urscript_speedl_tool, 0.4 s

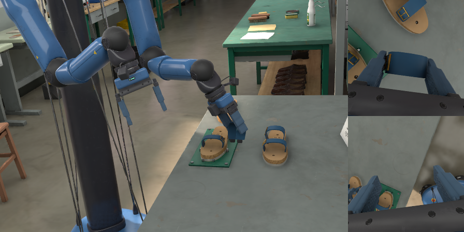R -127 467 1219, 28 94 -20, -95 24 -21, 94. L 143 615 1388, 43 89 -15, 38 -33 -87, 68. Base. Camera 741, -4 37 93, 99 10 0

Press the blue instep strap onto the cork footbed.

speedl(in_tool([0.000, 0.000, 0.000, 0.00, 0.00, 0.00]), a=5) # right
rq_move(0) # right
speedl(in_tool([0.027, -0.043, -0.066, 0.33, -0.26, -1.55]), a=5) # left
rq_move(118) # left
set_base([0.000, 0.000, 0.000])
